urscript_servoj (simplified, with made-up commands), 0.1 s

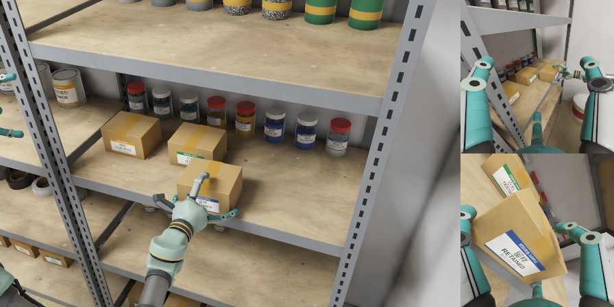R joints -6 49 -5 103 -31 -13 145, 561 -445 69, 100 2 -4, 4 -86 50, 142, tips 0 -100 135, 35 21 147, -86 50 135. L joints 39 30 -27 143 -148 68 -65, 435 4 303, 51 -86 -7, -76 -49 42, 142, tips 0 82 147, 71 -41 147, -71 -41 147. Torso joints 470. Camera -149 -773 780, 75 27 -60, 34 -94 0
right: servoj([-0.0977, 0.8481, -0.0806, 1.7952, -0.5365, -0.2285, 2.5269])
right: rq_move(0)
right: set_thumb([0.000, -0.100, 0.135])
right: set_index([0.035, 0.021, 0.147])
right: set_middle([-0.086, 0.050, 0.135])
left: servoj([0.6725, 0.5178, -0.4796, 2.5027, -2.5816, 1.1953, -1.1418])
left: rq_move(0)
left: set_thumb([0.000, 0.082, 0.147])
left: set_index([0.071, -0.041, 0.147])
left: set_middle([-0.071, -0.041, 0.147])
set_torso([0.470])

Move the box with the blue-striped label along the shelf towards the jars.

right: rq_move(2)
right: set_thumb([0.000, -0.099, 0.135])
right: set_index([0.030, 0.018, 0.147])
right: set_middle([-0.085, 0.050, 0.136])
